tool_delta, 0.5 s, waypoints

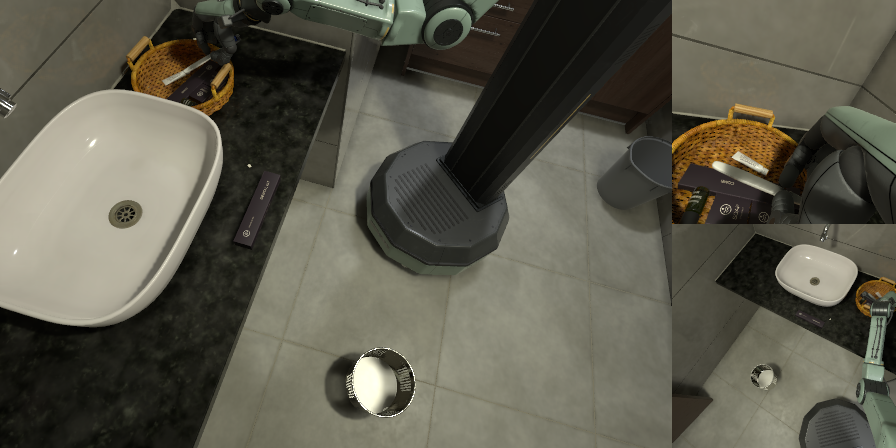R -247 627 732, -29 95 -12, -71 -12 69, 0, tips 22 41 129, 25 66 131, 8 54 77, -14 52 68. Camera 1485, 7 90 44, 100 -8 0

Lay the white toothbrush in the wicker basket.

R535543543511496496501t501507497i501494497m500500499r500500500
